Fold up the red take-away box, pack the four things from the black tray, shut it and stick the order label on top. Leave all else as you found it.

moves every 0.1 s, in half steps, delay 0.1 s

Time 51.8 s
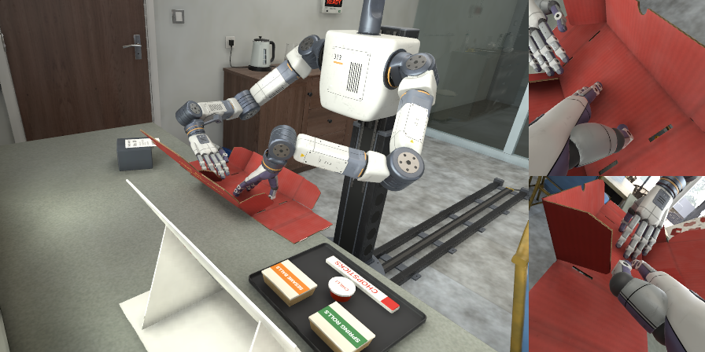C526 R463641538509599486556484418040t552593568i527643597m505654602r483645597l460623585e488605628 L510639488514597480562476425076t532438612i527353593m501341594r480357599l460377585e595600474

R438486594496532498500r497501497
R463494600494536498500r501497503
R493502604494540498500r502496505
R526508600492538497500
R560514590490534497500r501498503
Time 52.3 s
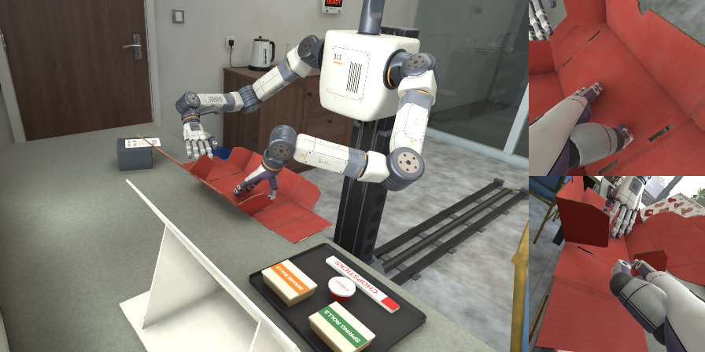C526 R453638560506598481533480408041t552593568i527643597m505654602r481647594l460623585e492604650 L510639488514597480562476425076t532438612i527353593m501341594r480357599l460377585e595600474

R585516580488528497500
R597516576490526497500
R598518572490526497500e615480608
R596528566488530497500
R587542556486532497500
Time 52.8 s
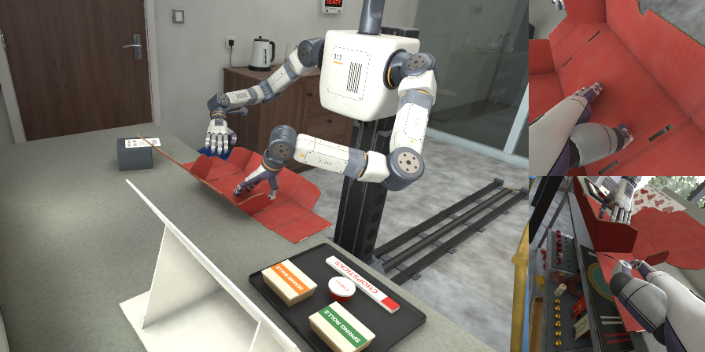C526 R471641580501596471508471405041t552593568i527643597m505654602r482645597l460623585e514600681 L510639488514597480562476425076t532438612i527353593m501341594r480357599l460377585e595600474

R572556539486536499500
R553570519486538501500
R538586498486540501500
R518586475488536501500
R479562447492526501500
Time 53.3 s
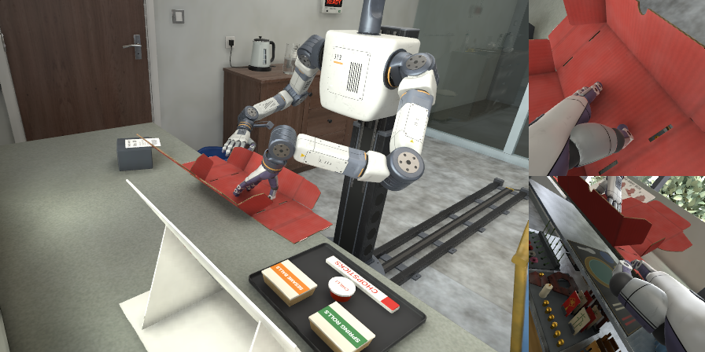C526 R487654588490591459480458411040t552593568i527643597m505654602r482645597l460623585e547605688 L510639488514597480562476425076t532438612i527353593m501341594r480357599l460377585e595600474

R452520435496514502500
R453470453500496500500
R469438476504482498500e440496500
R479428485506472498500m499500500
R481438481508468499500
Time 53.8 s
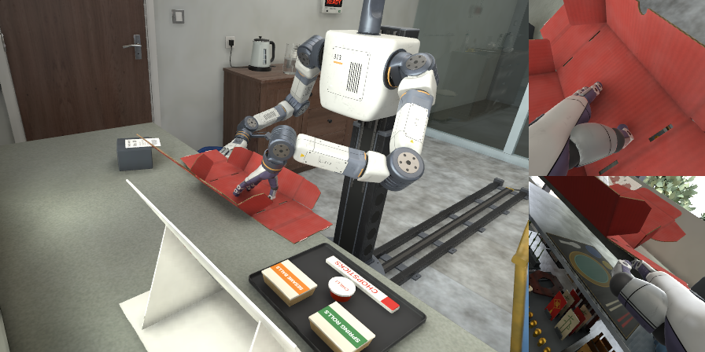C526 R481656578487590457474456414040t552593568i527643597m505653602r482644598l460623585e544613680 L510639488514597480562476425076t532438612i527353593m501341594r480357599l460377585e595600474

R478448474508466499500i499503497
R478458471510464499500i498504496
R480464467510464499500
R480468465510464499500i499505494
R481474461510464499500i501505493
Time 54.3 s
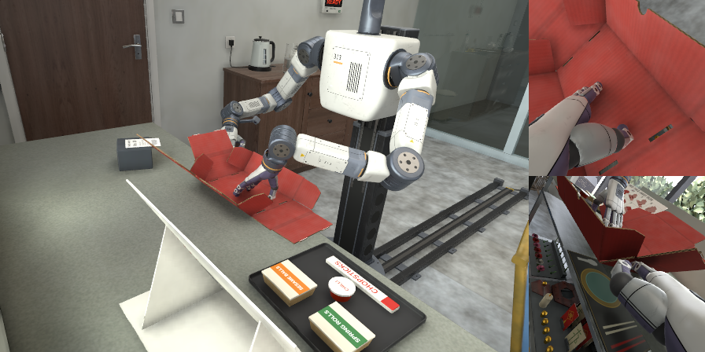C526 R477644573499593463500463407040t552593568i525643598m504654602r482644598l460623585e523608678 L510639488514597480562476425076t532438612i527353593m501341594r480357599l460377585e595600474

R483476453510464501500i503505492
R490478445512466503500i505504494
R496480446512472503500i505502497
R498488466i505499501
Ri502496505
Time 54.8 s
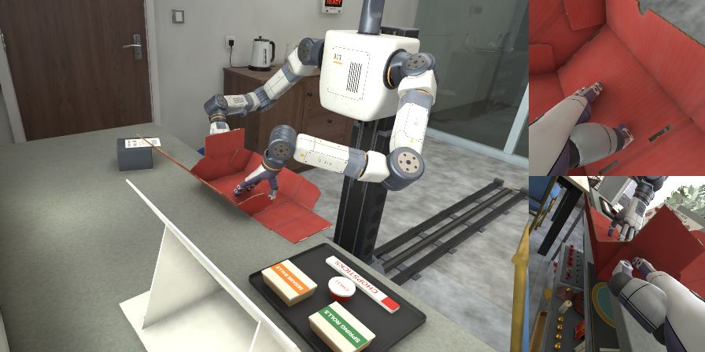C526 R474638563507596472527471408042t552593568i529646593m504654602r482644598l460623585e504607665 L510639488514597480562476425076t532438612i527353593m501341594r480357599l460377585e595600474

R500502496i499494507m501500499
Ri496494508
R498500498t505497503i493483516m502482514r502486512l502493507
R485478513508500501500t518481517i493460524m501434521r505458523l511476520
R468448532514502503500t517457537i495465521m501428518r505461521l512475520
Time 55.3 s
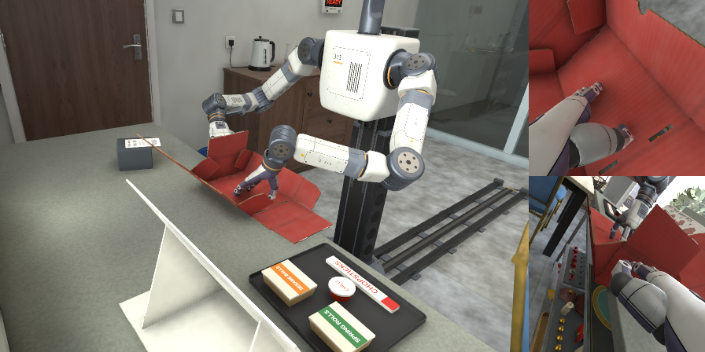C526 R474637561508596473528472408036t552593568i526638603m504650604r482642600l460622586e503607663 L510639488514597480562476425076t532438612i527353593m501341594r480357599l460377585e595600474

R458418533518504505500t493434549i498476511m500450505l509483512
R463404522518504505500t452428542i499486505m500494501r501487503
R474400492516506503500t447447523i499492502m500510501l501499501
R486402465514506503500t462466505m500514502
R495404448514506503500i500499500m500511501
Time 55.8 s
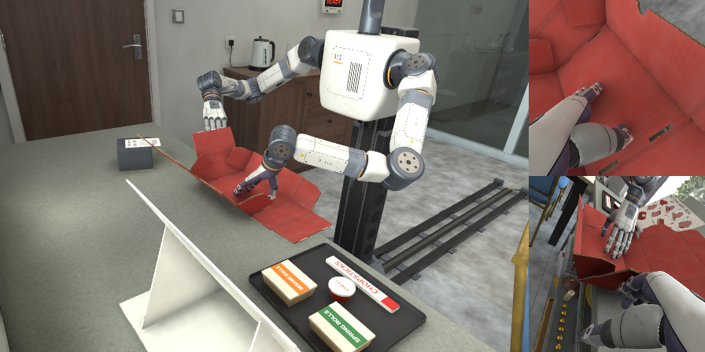C526 R467618567504599485526484405066t531512626i521597626m504589625r487599621l472597606e493597664 L510639488514597480562476425076t532438612i527353593m501341594r480357599l460377585e595600474

R500406442514506503500i500501500
R504418432512506503500t496497499m499505500l501499501
R511436419508506503500t498499500m500500499
R520466405506506500500t499500500m500498499
R527488396504506500500m500497500l500501500 L510528497
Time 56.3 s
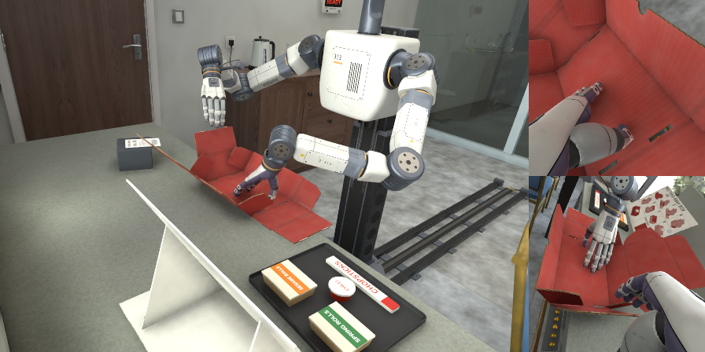C526 R468597553501600494521494402087t515497624i521597626m504600626r487598621l472597606e480591645 L510639488514597480562476425076t532438612i527353593m501341594r480357599l460377585e595600474

R529504392 L499502510
R529508392500504500500 L486468525
R528522414 L509452515498494494500i500502502m506510512r505496496
R526538444502502500500 L545452489510484507500m509510510r505492492
R524542469 L570462468515480515500m504500500r501492492
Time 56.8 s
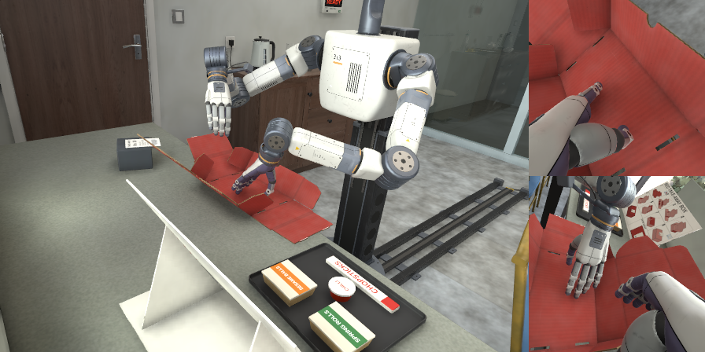C526 R475597529501600497518497402085t515497624i521597626m504597625r487598621l472596606e478592622 L509635490517596479562474426072t532439613i527354594m503350606r483362604l460377585e593599474

R517528485 L550478477511488511500i500497497m499496496r498498498
L518492493504496504500m496494494
R496504502 Li500497496r498501501
Li500502502m499498498
hold
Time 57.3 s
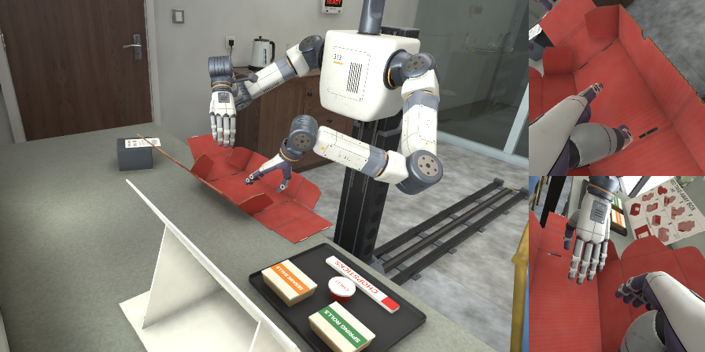C526 R478603525501600498517498402085t515497624i521597626m504597625r487598621l472596606e479594620 L518630487511599488570484431073t532439613i527354594m505348603r482355597l460377585e606600470

hold
R510512493 L523492489508494507500
R517528485 L545484479513486513500
R526542476502500500500 L574480465519480519500
R528546470502500502500 L591486458519478521500
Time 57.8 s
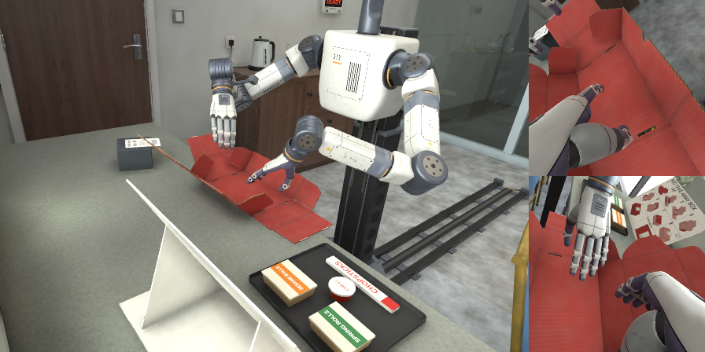C526 R479605524501600497518497402085t515497624i521597626m504597625r487598621l472596606e480595619 L521628485508599492573489433072t532439613i527357597m505347602r482355597l460377585e612600470

R526552470 L603500453517478519500
R520556475502500500500 L607516451513478517500
R513560483502500500500 L607524451509478515500
R509560489 L605526455509480513500
R504558494 L598526470507482512500e625436522
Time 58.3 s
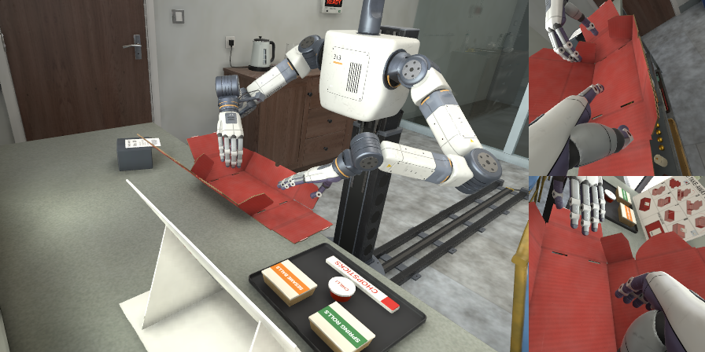C526 R485617517500600499518499402085t515497624i521597626m504597625r487598621l472596606e484600616 L545629475491600504585509448072t532439613i527357597m505347602r482355597l460377585e647596471

R500552498 L591526490507484510500
R500550500 L584526509505486508500
R500550500 L576526531505488508500e585472556
R500550500 L573528549503488508500e579514587
R500546502 L578532561505486508500e579538617
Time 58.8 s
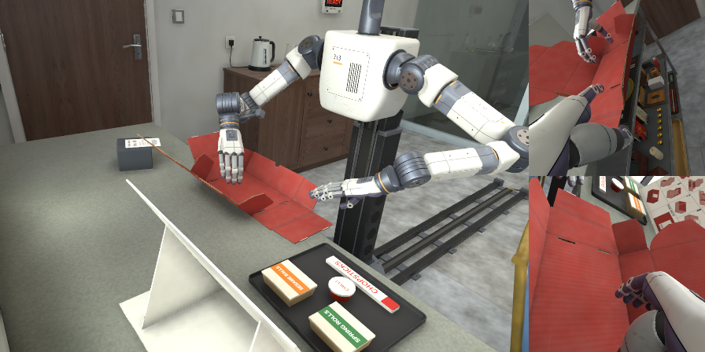C526 R485630517500600499518499402085t515497624i521597626m504597625r487598621l472596606e488605618 L566634473481598508589521460072t532439613i527357597m505347602r482355597l460377585e673582479

R500540502 L584534568503486508500e578530633
R500536500 L553534582504488506500e557518608
R500532500 L504528590502492504500
R500530500 L475518571
R500530502 L480510535
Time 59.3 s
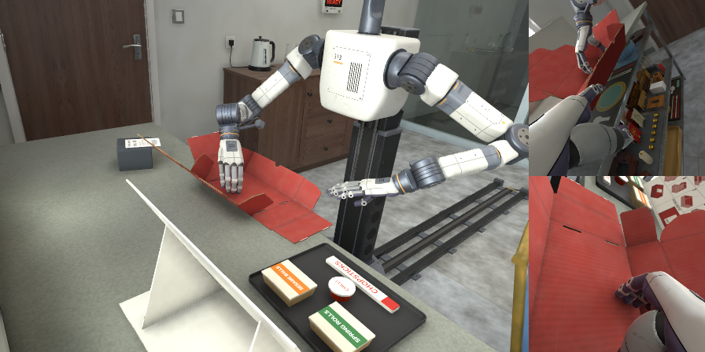C526 R485638517500600498518498402085t515496624i521597626m504596625r487598621l472596606e490607619 L579641491473596508591528470072t532439613i527357597m505347602r482355597l460377585e688589504

hold
Rt500503501m500503501
Rm500504501
Rt501504501m500505501
hold
Rm501505501 L494502496
Rt501504501m501506502
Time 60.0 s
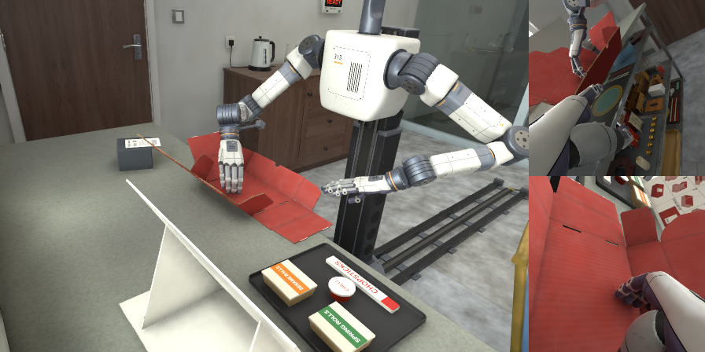C526 R485638516499600499517499402086t515495624i521597626m504595625r487598621l472596606e490607619 L577642496473596508591528470072t532439613i527357597m505347602r482355597l460377585e687590505

Rt501505501 L494502496
hold
Rt501505500m500507501
hold
L490502493500500498500
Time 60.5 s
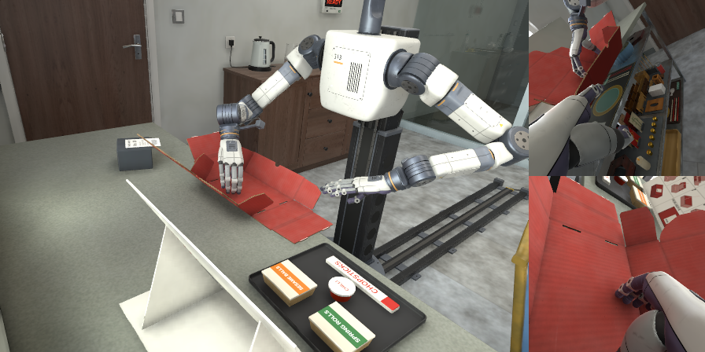C526 R485638516499600498517498402085t515496624i521597626m504595625r487598621l472596606e490607619 L576642496473596508591528470072t532439613i527357597m505347602r482355597l460377585e687590504

Rm500507501 L467502482500500494500
L440502466499502492500
Rt501505501 L425498447499508492500
L424494437498516496500
L420490439500522498500
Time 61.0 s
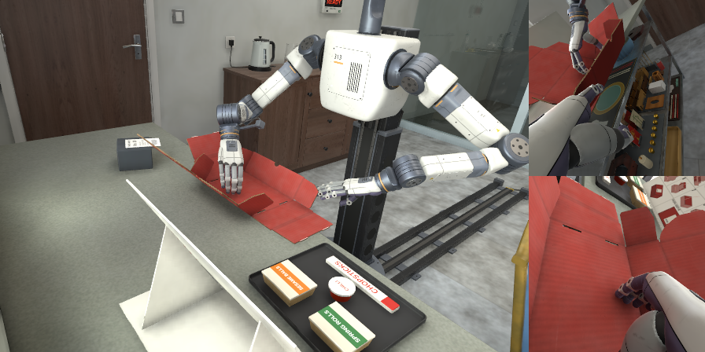C526 R485638517499600498517498402085t515496624i521597626m504596625r487598621l472596606e490607619 L568642491478597508592524468072t532439613i527357597m505347602r483355598l460377585e678593494

Rm499507501 L413488452500526498500
Rt501505502 L408488472498526498500r497499499
L410490492498524498500m498499498r499499499
Rm500508501 L423498513498520496500m497498496
Rt501506501 L440504532496516496500m496496494r501501501
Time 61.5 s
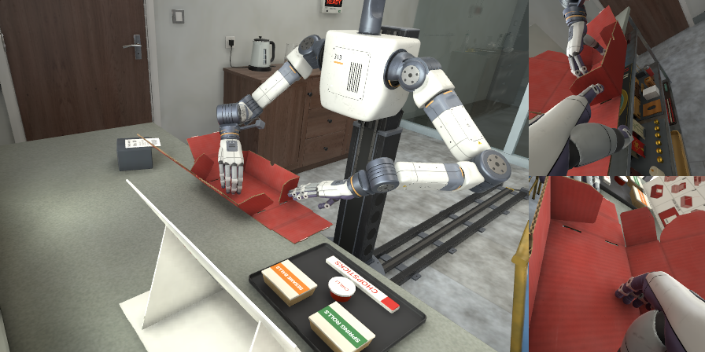C526 R485638516499600498517498402085t515496625i521597626m504596625r487598621l472596606e490607619 L548640482482598511584521450071t532439613i527357597m505348604r481355597l460377585e654602480

Rt500505501i500499500m500502500 L459512547494512494500i500499499m499498497
Rt500511501i500496501m500499500 L475516552494510494500i500498498m501500501
Rt500517501i500492501m500496500 L488514535i501498498m502502503
L498504506i502499498
Rt501517502i500495501 L515494459502494500500i503500499
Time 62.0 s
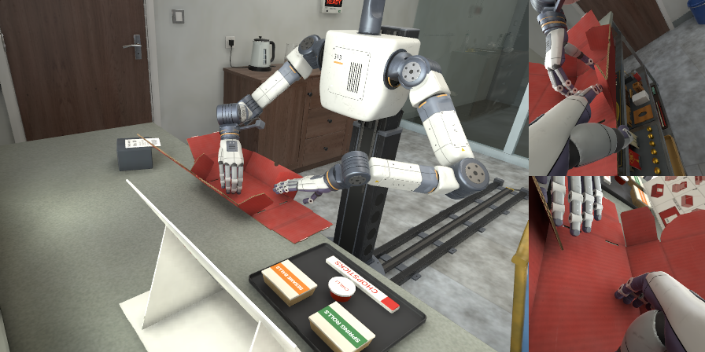C526 R485638516499600499517499402084t515496625i521595626m504595625r487598621l472596606e490607619 L540642491487599509579516441073t532439613i526355596m504346600r482356598l460377585e643607479

Rt501514501i500496500m500498500 L527488422504488502500i503499498e533478492
Rt500509501i500498500m500499500 L531486396502484502500i502501501e535474490
Rt500506501i500499500 L523488393502484502500i500502502
Rt500505501i501500500m500500501 L505494394500484500500i498502502
Rt500504501i500501500 L482502401498484498500
